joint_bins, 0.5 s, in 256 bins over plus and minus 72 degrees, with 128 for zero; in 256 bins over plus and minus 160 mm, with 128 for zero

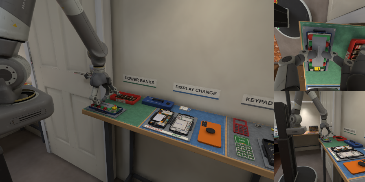R joints 28 13 17 137 -16 34 -23, 419 -71 41, 3 0 -100, 99 17 3, 13, tips 0 -20 158, 30 126 156, 0 17 160, -30 120 161. Torso joints 761. Base. Camera -101 -705 406, 75 56 -35, 61 -79 2

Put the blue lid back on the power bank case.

141 138 133 102 120 149 71 27 128 128 128 128 128 128 128 128 128 128 129 128 128 128 128 128
